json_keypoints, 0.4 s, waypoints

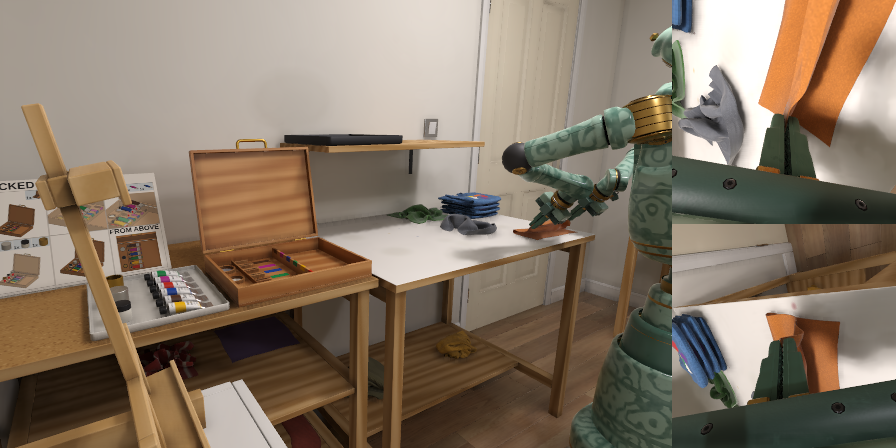R 442 -132 58, 66 1 -75, -75 -2 -66, 2. L 449 78 50, 66 2 -75, -75 -2 -66, 3. Base. Camera -474 1419 397, 85 -47 -23, -49 -87 0
{"right": {"points": [362.8, -133.2, 148.3, 450.5, -131.4, 65.8, 434.1, -131.7, 51.2]}, "left": {"points": [370.2, 75.9, 140.0, 441.0, 78.1, 42.4, 457.9, 78.5, 57.3]}, "base": [0.0, 0.0, 0.000]}

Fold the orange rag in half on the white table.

{"right": {"points": [334.2, -132.7, 110.9, 434.6, -130.8, 44.4, 422.2, -131.0, 28.7]}, "left": {"points": [343.3, 75.5, 108.5, 430.8, 78.1, 25.8, 443.2, 78.4, 41.4]}, "base": [0.2, 0.0, 0.000]}
